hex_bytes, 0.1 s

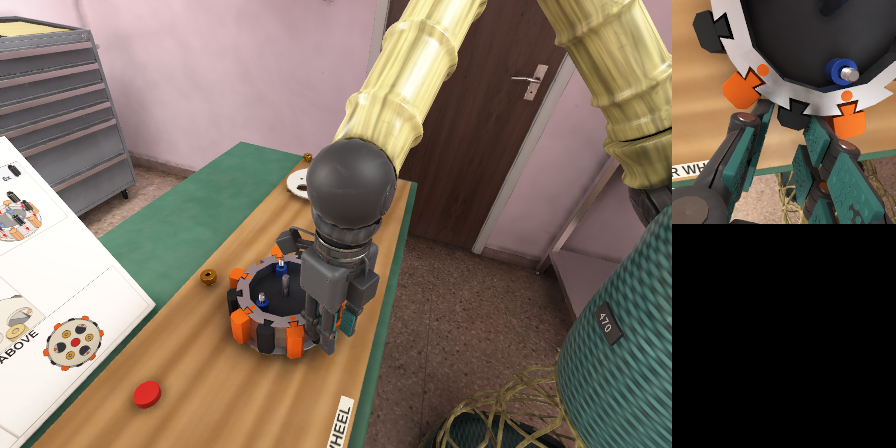R 34 389 275, 1 100 0, 69 0 72, 29. Camera 463, 6 60 80, 99 -10 0

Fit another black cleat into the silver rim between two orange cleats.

801801777800800800BD2
